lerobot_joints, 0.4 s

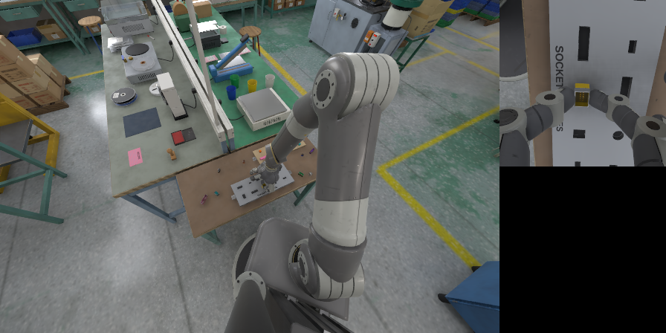R joints -22 37 11 129 -6 18 -18, 373 230 58, -8 7 -99, 70 71 0, 12, tips 0 -20 175, 30 95 176, 0 15 178, -30 95 176. Torso joints 832. Base. Head 20 60. Camera 3 179 884, 47 17 -87, 34 -94 0
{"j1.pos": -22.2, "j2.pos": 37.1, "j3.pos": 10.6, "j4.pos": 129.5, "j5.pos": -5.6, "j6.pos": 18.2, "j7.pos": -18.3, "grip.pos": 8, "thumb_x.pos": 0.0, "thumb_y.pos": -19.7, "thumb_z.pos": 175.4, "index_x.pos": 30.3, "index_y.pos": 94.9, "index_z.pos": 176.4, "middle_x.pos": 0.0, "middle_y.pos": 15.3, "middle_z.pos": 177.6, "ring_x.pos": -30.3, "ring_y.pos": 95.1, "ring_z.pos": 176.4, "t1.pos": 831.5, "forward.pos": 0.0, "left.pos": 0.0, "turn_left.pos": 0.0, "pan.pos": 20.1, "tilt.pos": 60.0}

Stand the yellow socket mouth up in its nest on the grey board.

{"j1.pos": -20.6, "j2.pos": 38.3, "j3.pos": 10.7, "j4.pos": 128.9, "j5.pos": -5.8, "j6.pos": 17.6, "j7.pos": -19.4, "grip.pos": 0, "thumb_x.pos": 0.0, "thumb_y.pos": -13.4, "thumb_z.pos": 173.1, "index_x.pos": 30.3, "index_y.pos": 94.5, "index_z.pos": 176.5, "middle_x.pos": 0.0, "middle_y.pos": 4.6, "middle_z.pos": 173.3, "ring_x.pos": -30.3, "ring_y.pos": 95.4, "ring_z.pos": 175.9, "t1.pos": 831.6, "forward.pos": 0.0, "left.pos": 0.0, "turn_left.pos": 0.0, "pan.pos": 20.1, "tilt.pos": 60.0}
